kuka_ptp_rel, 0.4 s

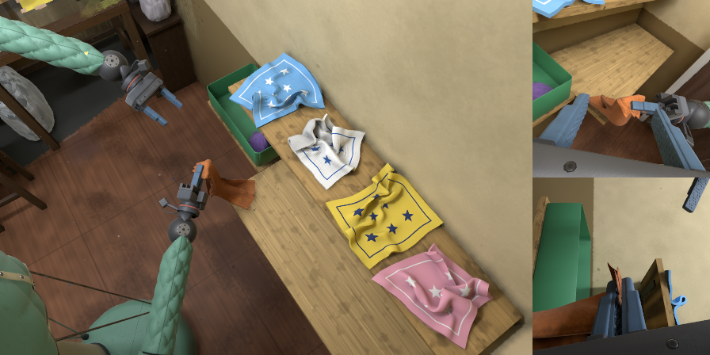R joints 6 8 -48 99 118 4 149, 642 231 985, 71 70 9, -21 9 97, 4. L joints 73 82 -101 115 -32 25 -76, 644 371 1128, 38 -80 -47, -86 -49 15, 70. Torso joints 930. Base. Camera 525 -362 2079, 23 37 -90, 83 -55 -2

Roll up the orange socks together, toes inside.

R: PTP_REL {A1 -1.54, A2 -0.45, A3 0.47, A4 0.80, A5 -7.62, A6 -2.27, A7 -6.62}
R: GRIP(1.9)
L: PTP_REL {A1 -0.02, A2 0.01, A3 0.01, A4 -0.02, A5 0.06, A6 0.03, A7 -0.07}
